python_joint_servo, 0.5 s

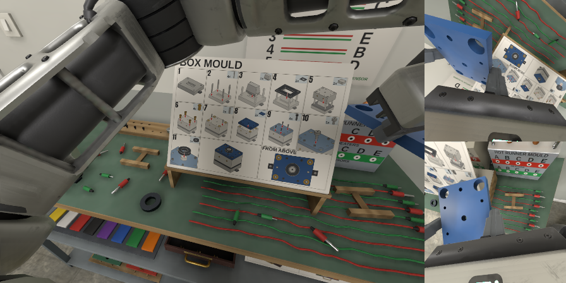R joints 127 60 -102 102 -67 75 8, 476 -222 314, 37 37 -85, 59 -80 -9, 0. L joints 116 -4 -80 93 80 -101 123, 399 -103 313, 59 0 -81, -38 89 -27, 0. Torso joints 396. Base. Head 24 36. Camera 120 35 444, 73 33 -59, 41 -91 0
right.servo_j([2.212, 1.051, -1.776, 1.774, -1.163, 1.303, 0.137])
right.gripper.move(0.000)
left.servo_j([2.026, -0.075, -1.391, 1.622, 1.405, -1.771, 2.149])
left.gripper.move(0.000)
torso.move(0.396)
base.move(0.000, 0.000, 0.000)
head.move(0.421, 0.636)

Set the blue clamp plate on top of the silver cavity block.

right.servo_j([2.213, 1.052, -1.768, 1.780, -1.146, 1.299, 0.134])
left.servo_j([2.027, -0.074, -1.389, 1.624, 1.394, -1.761, 2.152])
left.gripper.move(0.005)
base.move(-0.003, 0.000, 0.013)
